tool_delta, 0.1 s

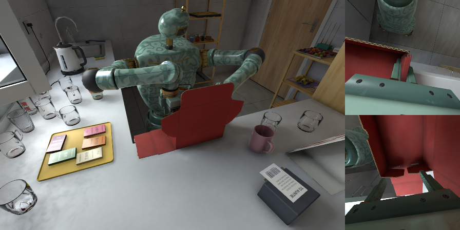R -13 452 565, -1 100 1, 40 1 -92, 90. L 191 542 678, -12 94 32, 95 1 32, 9. Base. Camera 1369, 0 61 79, 100 1 0

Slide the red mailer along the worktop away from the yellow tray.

R504499500500500500500 L500504500500500500492 B500500500
